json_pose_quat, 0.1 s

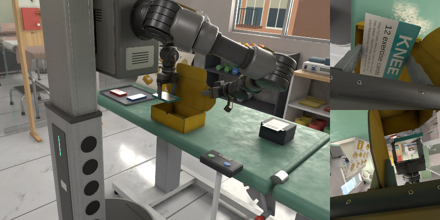R 501 -109 167, 1 94 -34, -100 1 0, 2. L 423 69 121, -1 1 -100, 100 -1 -1, 87. Base. Camera -526 -882 564, 66 66 -36, 72 -69 5
{"right": {"position": [0.501, -0.109, 0.167], "rotation": [0.406, -0.577, 0.582, 0.404], "gripper": 0.002}, "left": {"position": [0.423, 0.069, 0.121], "rotation": [0.006, -0.711, -0.703, -0.002], "gripper": 0.087}, "base": [0.000, 0.000, 0.000]}

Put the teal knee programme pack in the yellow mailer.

{"right": {"gripper": 0.000}, "left": {"position": [0.423, 0.008, 0.113], "rotation": [0.004, -0.711, -0.703, -0.002], "gripper": 0.079}}
